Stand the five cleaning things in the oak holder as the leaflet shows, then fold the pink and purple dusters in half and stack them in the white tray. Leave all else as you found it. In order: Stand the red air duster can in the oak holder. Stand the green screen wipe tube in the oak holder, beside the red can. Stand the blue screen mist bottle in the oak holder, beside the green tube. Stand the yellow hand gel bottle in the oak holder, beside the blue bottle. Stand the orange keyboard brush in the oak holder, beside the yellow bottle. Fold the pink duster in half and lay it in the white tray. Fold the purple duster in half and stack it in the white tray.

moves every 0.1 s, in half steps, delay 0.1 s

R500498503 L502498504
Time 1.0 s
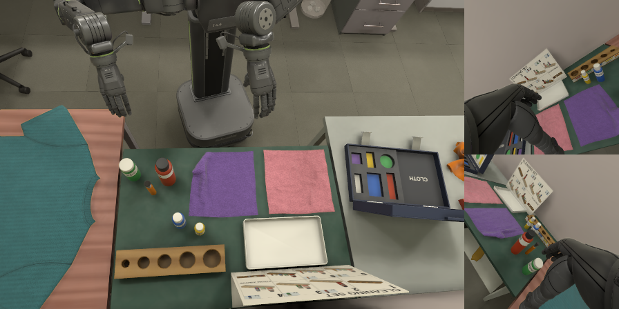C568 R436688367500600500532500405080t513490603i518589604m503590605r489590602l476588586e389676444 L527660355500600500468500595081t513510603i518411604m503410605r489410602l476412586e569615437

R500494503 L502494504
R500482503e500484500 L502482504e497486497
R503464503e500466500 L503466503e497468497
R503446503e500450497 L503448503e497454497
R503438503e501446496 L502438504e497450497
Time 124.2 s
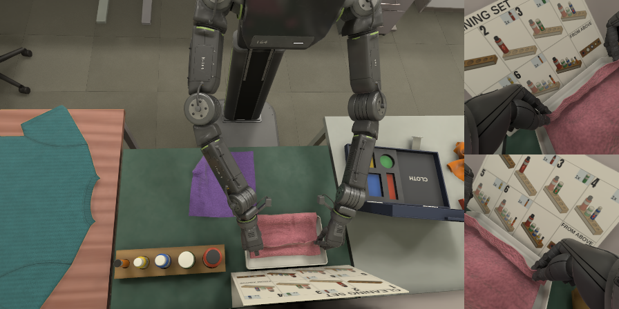C568 R544745268524596483517479404000t513533606i522540605m504545607r492536547l482535542e495684361 L596745272477596483508519598000t513464605i522459605m503462606r491464547l482465543e625688373

R498508533531492501500 L498510533527508500500
R500504521 L497504521516504500500
hold
R500496506503498500500
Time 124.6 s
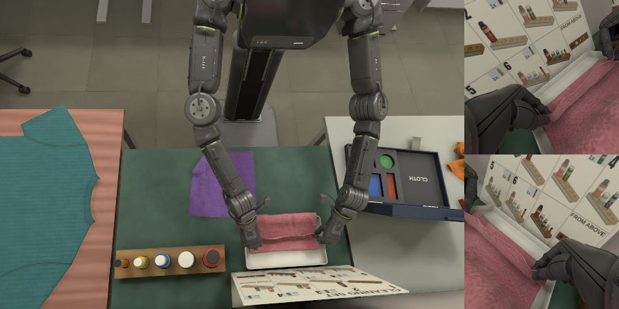C568 R544748273524597501521495402000t513533606i522540605m503545607r492536547l482535542e495681359 L595747277476597498512505599000t513464605i522459605m503462606r491464547l482465543e625686372

hold
R499496504
hold
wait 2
R499496507
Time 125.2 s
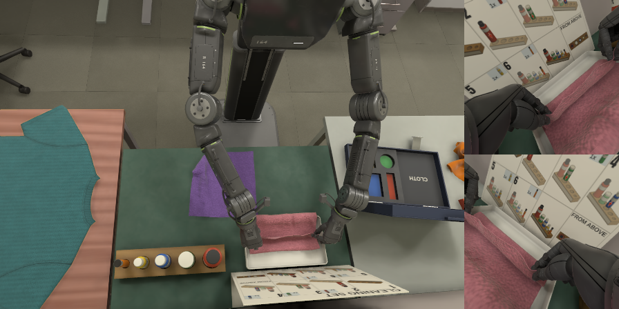C568 R544747273524597501522496402000t513533606i522540605m503545607r492536547l482535542e495681359 L595747277476597498512505599000t513464605i522459605m503462606r491464547l482465543e625686372

R499494507 L500498506
hold
hold
hold
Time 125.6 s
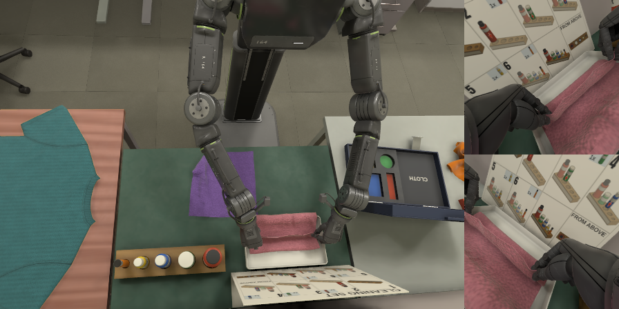C568 R544747274524597501522496402000t513533606i522540605m503545607r492536547l482535542e495681359 L595747277476597498512505599000t513464605i522459605m503462606r491464547l482465543e626686372

R499474489492502501500 L501472487494498500500e499484489
R500448473484504500500 L500448470487496499500
R500424457479506500500 L500422455479496500500
R500414452474506499500 L500414449474494499500
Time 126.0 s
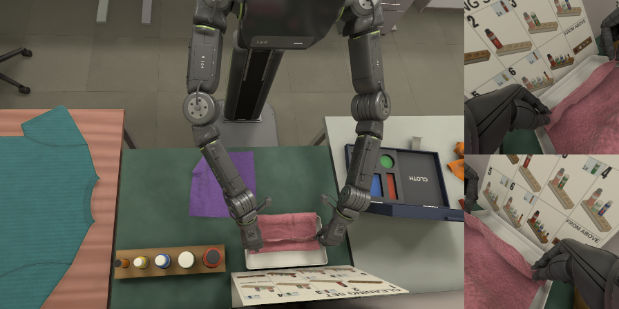C568 R544740269524597494520489403000t513533606i522540605m503545607r492536547l482535542e494679358 L596740272477597492511511599000t513464605i522459605m503462606r491464547l482465543e626683370

R498410448474506499500 L502408446473494497500
R500410446472506499500e510466485 L501410445472494499500
R501420453472508499500e512470487 L500422452472494499500
R500436460472508499500 L500436457472492499500
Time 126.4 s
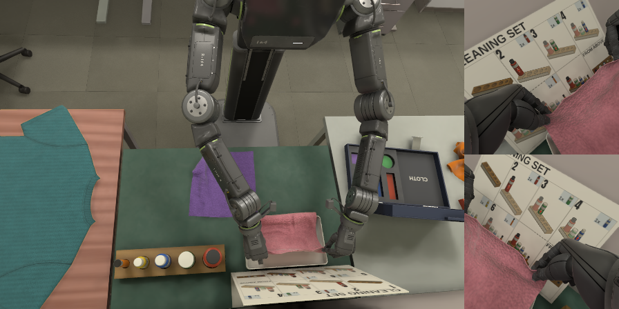C568 R544727260524595480517475405000t513533606i522540605m503545607r492536547l482535542e494675356 L596726263478595477508525597000t513464605i522459605m503462606r491464547l482465543e626680368

R501448466467508498500 L502448464467490498500
R501458469464508498500 L501456469463490499500
R501466474464508498500 L501466474463492499500
R502474480469508499500 L500472479469494499500
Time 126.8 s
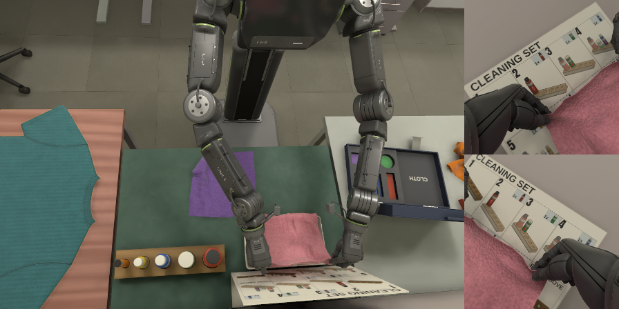C568 R544717251524588458511455412000t513533606i522540605m503544607r492536547l482535542e496675356 L596717254481587456502546589000t513465605i522459605m503462606r491464547l482465543e624679367

R501484487 L499484489480496498500
hold
hold
R499498504497500500500
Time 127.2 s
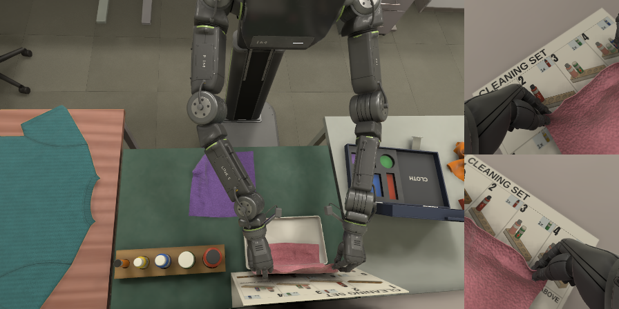C568 R544715249523584450509447415000t513533606i522540605m503544607r492536547l482535542e498677356 L596715252482583448501553585000t513465605i521459605m503462606r491464547l482465543e622680367

hold
hold
hold
hold
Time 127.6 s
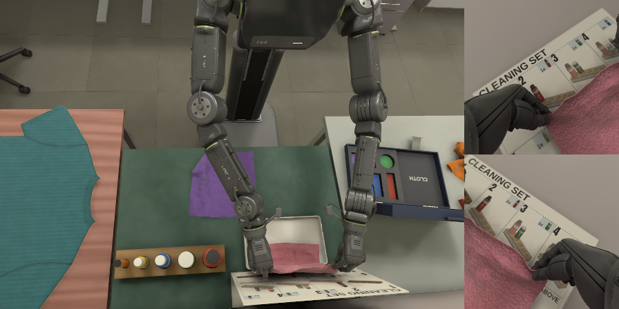C568 R544715249523583450509447416000t513533606i522540605m503544607r492536547l482535542e498677357 L596715252482583448501553585000t513465605i521459605m503462606r491464547l482465543e622680367

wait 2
R499492507503500500500 L499492507501500501500
R497466516513498501500 L500468516513502501500
R496440529526494501500 L499440531526506501500
R496420544536492502500 L498418544535510499500e558450495
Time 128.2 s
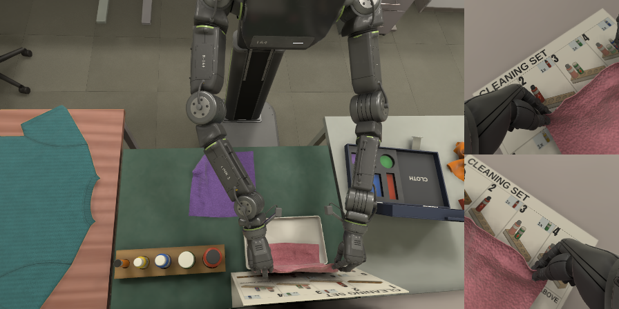C568 R544712250523585453509450414000t513533606i522540605m503544607r492536547l482535542e493674356 L596712253482585451501550587000t513465605i521459605m503462606r491464547l482465543e625679367

R496414555541490502500 L498412557540512500500e555444495
R497424567541488502500 L497422567541512502500e547450496
R496440574541488502500 L496440574541510502500e540460500
R495462581541488502500 L496462580541510502500
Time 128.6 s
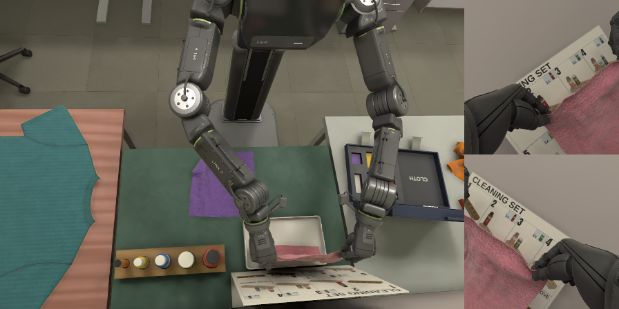C568 R544699260524594475515471405000t513533606i522540605m503544607r492536547l482535542e483663354 L596699263479594473506529596000t513464605i522459605m503462606r491464547l482465543e635671367

R495478584541488502500 L496478582541510502500
R495488584533490502500e464484508 L497490585533508502500
R495492584523494501500e457490512 L495494584523506501500
R495498581 L496498580513504501500
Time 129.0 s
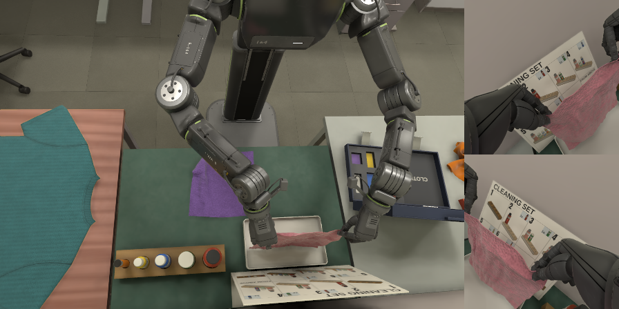C568 R543695272524597495520490403000t513533606i522540605m503544607r492536547l482535542e478661355 L595695276477597493511510599000t513464605i522459605m503462606r491464547l482465543e640669369

R496500574507498501500 L496500574
R496506558 L496506558
R497508537 L498510538
R500514497 L501514496
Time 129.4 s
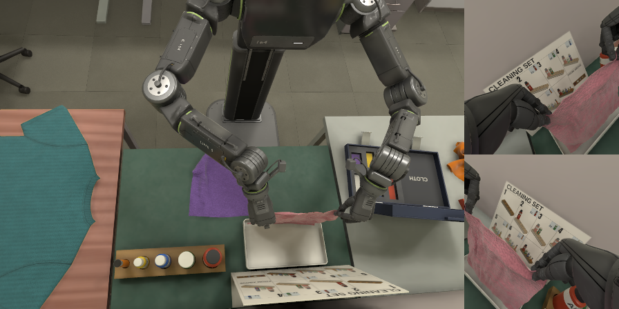C568 R542696286524597501521495402000t513533606i522540605m503544607r492536547l482535542e469661358 L594696289477597498512505599000t513464605i522459605m503462606r491464547l482465543e648672375

R502518456 L504516456
R504522426 L504520423
R505526410 L506526412
R503540412494502500500 L505542413493498499500
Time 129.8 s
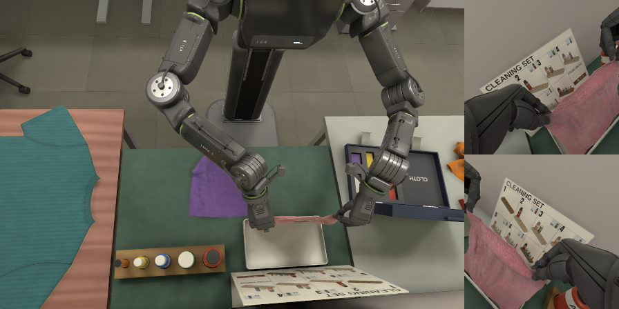C568 R543699280524597502522496402000t513533606i522540605m503544607r492536547l482535542e474662356 L595698283476597499512504599000t513464605i522459605m503462606r491464547l482465543e643671372

R504558420487504499500 L505560422483496498500
R503580433474506499500 L504580432472494499500
R502596443466508499500 L504596445464492498500
R502608459460510500500 L503608460460490497500
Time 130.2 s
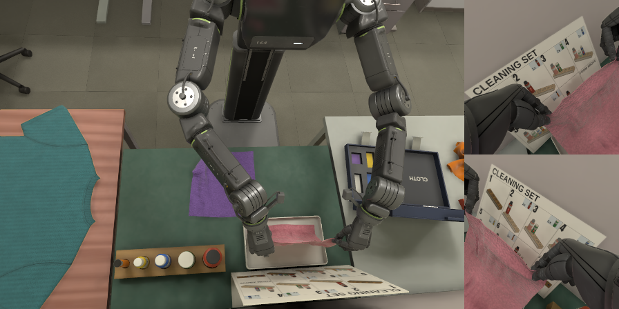C568 R544710264524597494520488403000t513533606i522540605m503544607r492536547l482535542e489667354 L596710266476597489510513599000t513464605i522459605m503462606r491464547l482465543e630674366

R501612474459512498500 L501612474457488497500
R501606493457510500500 L501608493457488497500
R502598510462508498500 L499598510462490498500
R499588528477504499500 L497586527480496498500
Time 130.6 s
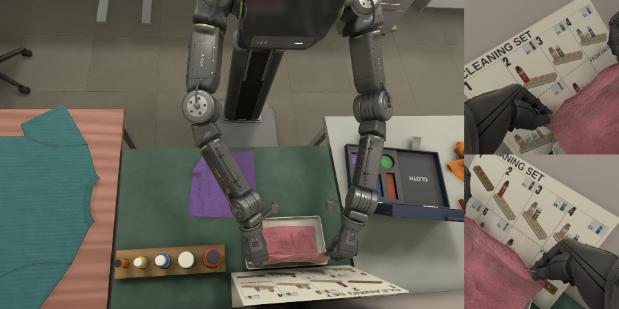C568 R544727258524593472514469406000t514534606i522540605m503544607r492536547l482535542e495677357 L596727261479592468505534594000t513464605i522459605m503462606r491464547l482465543e625682369

R498578541499500499500e508538521 L497576540503502500500
R496560547518496500500 L497560546523506501500e510496501
R497546548531492501500 L499546550533508502500e518484495
R496530547538490502500 L499530547538508502500e516478491
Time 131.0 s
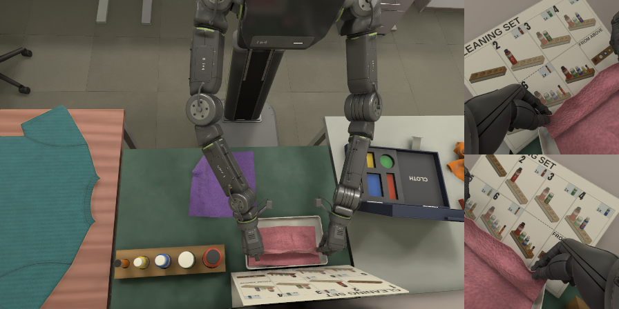C568 R543743264524592470514466407000t514534606i522540605m503543607r492536547l482535542e495684360 L596742267479592467505534594000t513464605i522459605m503462606r491464547l482465543e624688372

R497518543538490502500 L498518544538510502500
R498506530527494503500 L498506530527508500500
hold
R499496510 L498496509
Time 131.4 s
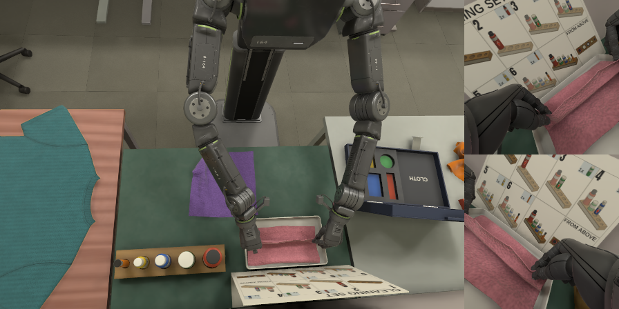C568 R543747270524596488518483403000t514534606i522540605m503543607r492536547l482535542e493680358 L595746273477596486509517598000t513464605i522459605m503462606r491464547l482465543e626685371

L499494504501500501500
hold
hold
hold
